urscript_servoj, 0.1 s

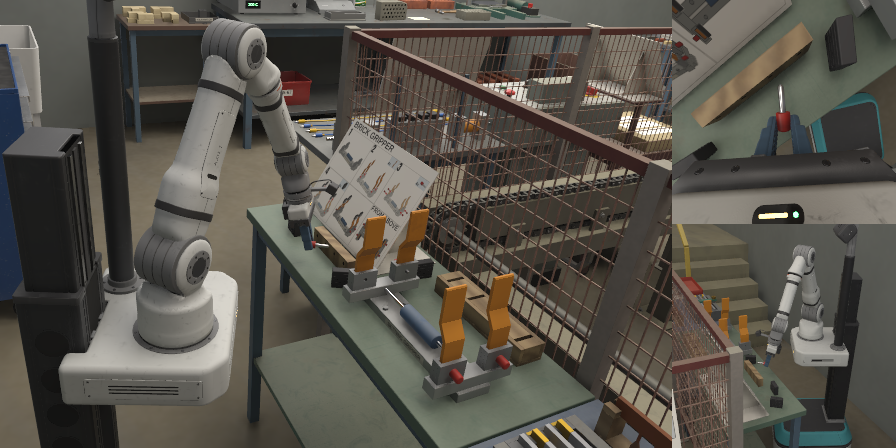R joints -58 21 126 -27 29 91, 334 343 881, 25 -3 -97, -16 -99 -1, 16. Torso joints 461. Base. Camera 236 -1028 1657, 10 88 -46, 99 -7 9
servoj([-1.0104, 0.3749, 2.2002, -0.4797, 0.5041, 1.5827])
rq_move(217)
set_torso([0.461])
set_base([0.000, 0.000, 0.0000])

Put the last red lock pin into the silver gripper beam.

servoj([-0.9485, 0.3582, 2.1767, -0.4242, 0.6025, 1.7525])
rq_move(254)
set_base([0.000, 0.000, 0.0001])
